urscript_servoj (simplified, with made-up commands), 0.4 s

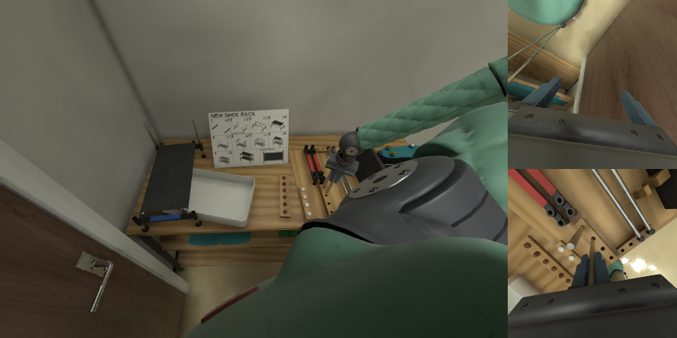R joints 27 108 -79 127 69 -40 -84, 303 -644 969, 0 0 -100, -91 -42 0, 11. L joints -57 34 -15 122 -18 -34 38, 155 298 697, 49 -6 -87, 21 98 5, 110. Torso joints 897. Base. Head -38 50. Camera 111 -52 1652, 51 -40 -77, -62 -79 0
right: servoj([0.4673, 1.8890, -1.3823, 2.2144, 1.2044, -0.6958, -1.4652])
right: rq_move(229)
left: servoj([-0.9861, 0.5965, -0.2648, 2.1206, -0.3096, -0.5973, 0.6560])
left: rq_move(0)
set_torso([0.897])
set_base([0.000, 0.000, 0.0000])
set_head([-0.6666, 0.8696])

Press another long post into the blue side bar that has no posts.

right: servoj([0.4840, 1.8540, -1.2950, 2.2987, 1.1852, -0.8200, -1.3587])
right: rq_move(254)
left: servoj([-0.9862, 0.5952, -0.2654, 2.1216, -0.3109, -0.5994, 0.6553])
set_base([0.000, 0.000, -0.0001])
set_head([-0.6642, 0.8689])
